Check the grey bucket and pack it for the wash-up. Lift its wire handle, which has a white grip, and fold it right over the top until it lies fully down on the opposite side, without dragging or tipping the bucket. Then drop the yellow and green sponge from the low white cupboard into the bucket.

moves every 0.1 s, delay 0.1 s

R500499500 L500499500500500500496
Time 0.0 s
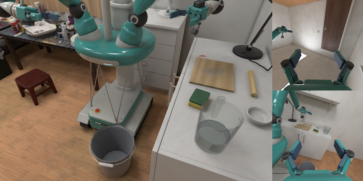C539 R412561447596507473476471407096e369515520 L545561441420507440560503420096e542508498

L502502498501499498500
L504506494503498496500
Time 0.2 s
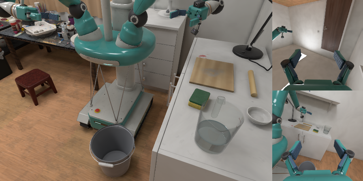C539 R412561447596507473476471407096e369515520 L545561441420507440560503420096e542508498

L508514486507497492500
L513523478512496487500
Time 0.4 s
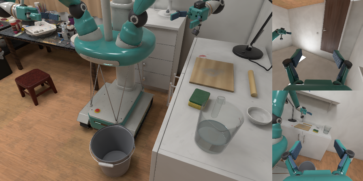C539 R412561447596507473476471407096e369515520 L546563439422512439562503421092e542508498

L518533469518495481500
L521540463523495476500
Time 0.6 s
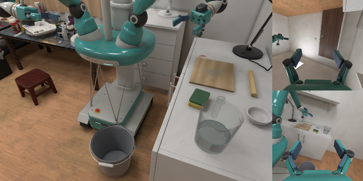C539 R412561447596507472476471407096e369515520 L549569434426527439564505424092e543509497

L523544459526493472500
L525544458526491470500
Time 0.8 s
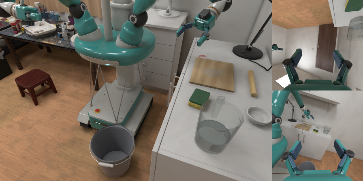C539 R412561447596507472476471407096e369515520 L554578426434550444568506427092e543509495

L525540460522488470500
L525536464516486472500
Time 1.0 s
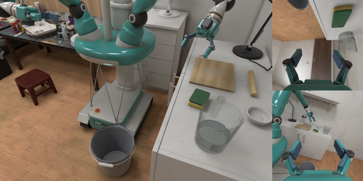C539 R412561447596507472475471407096e369515520 L559588417451572451574504432092e543511491

L522530470510487476500
L517523476505489480500
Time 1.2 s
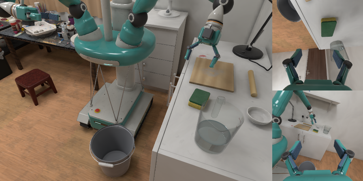C539 R412561447596507472475471407096e369515520 L564595409471585456580496440092e543512487

L512516483502492485500
L507510489500494490500
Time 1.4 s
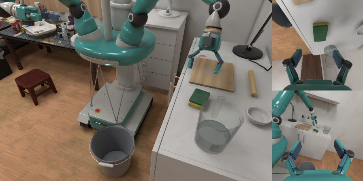C539 R412561447596507472476471407096e369515520 L567600404485589457583487445092e543513484

L503505494500497495500
L501501498500499498500
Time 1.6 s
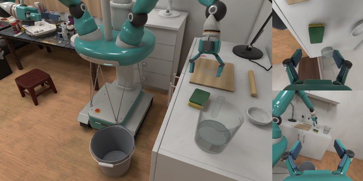C539 R412561447596507472476471407096e369515520 L568602402492590456584482448092e542514482

hold
hold
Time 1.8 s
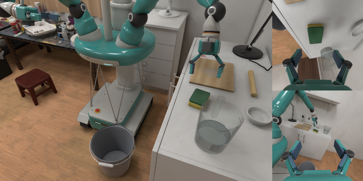C539 R412561447596507473476471407096e369515520 L568602402493590456584482448092e542514482

L500499501
hold
L500498501
hold
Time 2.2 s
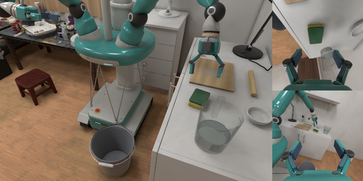C539 R412561447596507473476471407096e369515520 L568602402493590456584482448092e542514482

hold
L500500501
L500504500
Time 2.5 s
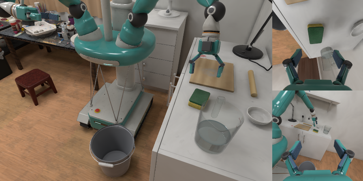C539 R412561447596507473476471407096e369515520 L568602402493590456584482448092e542514482

L500510499
L500520496
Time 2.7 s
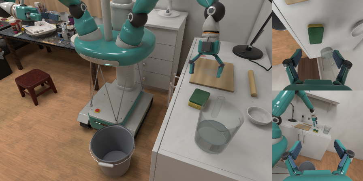C539 R412561447596507473476471407096e369515520 L568603402493590456584482448092e542514482

L499529494
L499533494
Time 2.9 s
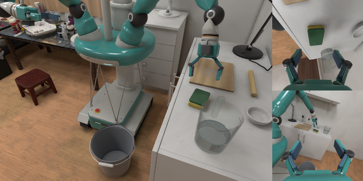C539 R412561447596507473476471407096e369515520 L568607402493590456584482448092e544516480

L499531495
L499525496
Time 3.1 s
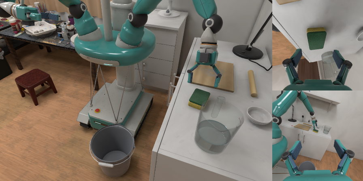C539 R412561447596507472476471407096e369515520 L568614400493590457584482448092e545519476

L499519497
L500513498
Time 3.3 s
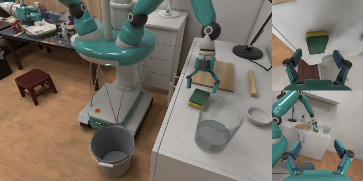C539 R412561447596507472476471407096e369515520 L568620399493590457584482448092e547522474

L500507499
L500502500
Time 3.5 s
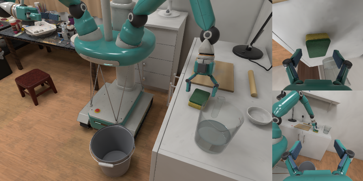C539 R412561447596507472476471407096e369515520 L568623398493590457584482448092e548523472

hold
L500499501
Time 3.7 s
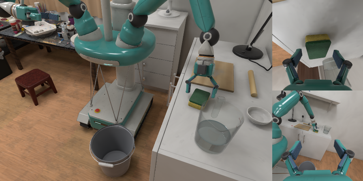C539 R412561447596507473476471407096e369515520 L568624398493590456584482448092e548524472

hold
L500499500500500500460
L500499500500500500460
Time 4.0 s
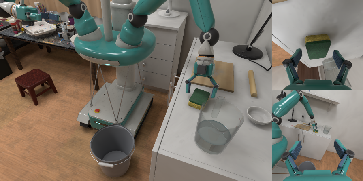C539 R412561447596507473476471407096e369515520 L568624398493590456584482448092e548524472

L500499500499500500460
L500498500499500500460
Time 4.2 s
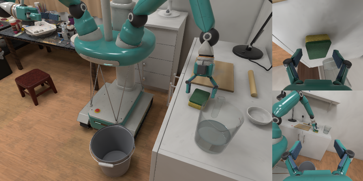C539 R412561447596507473476471407096e369515520 L568624398493590456584482448087e548524472

L500498501500500500463
hold
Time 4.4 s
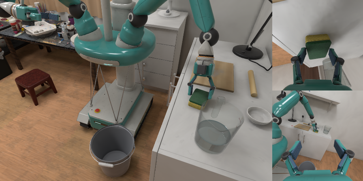C539 R412561447596507473476471407096e369515520 L568624398493589456584481449063e548524472

hold
hold
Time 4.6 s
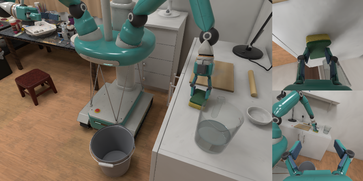C539 R412561447596507473476471407096e369515520 L568624399493589456584481449047e548524472

hold
hold
R502504497503501500460 L501494500
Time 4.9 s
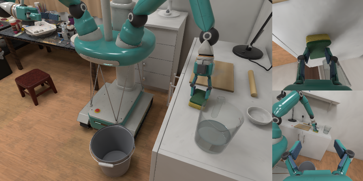C539 R412561447596507473476471407096e369515520 L568624399493590456584481449046e548524472

R503510492507501500460 L501487501501501500500
R506520485513502500460 L499477503500505497500
